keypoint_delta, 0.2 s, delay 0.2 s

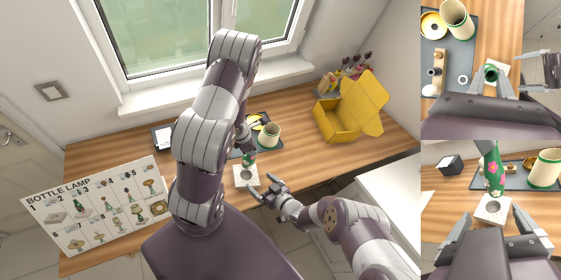R 199 788 326, -45 47 76, 86 0 51, 94. L 163 696 425, 42 90 10, 21 1 -98, 28. Base. Head 50 56. Camera 897, 0 83 56, 100 0 0

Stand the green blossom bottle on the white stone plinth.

R500500500 L498512476495499501508500476 B500500500
